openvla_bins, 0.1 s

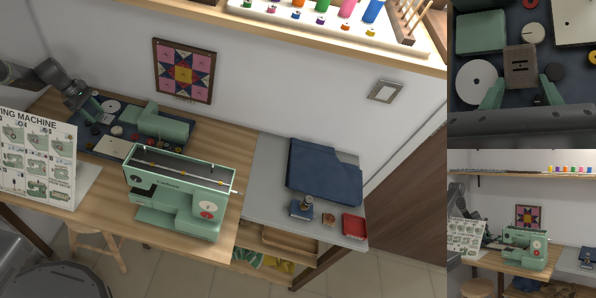R -526 -142 1136, 43 63 64, -25 77 -59, 55. Base. Camera 892, 12 -63 -77

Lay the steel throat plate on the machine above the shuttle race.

134 127 117 129 127 128 104 128 128 128
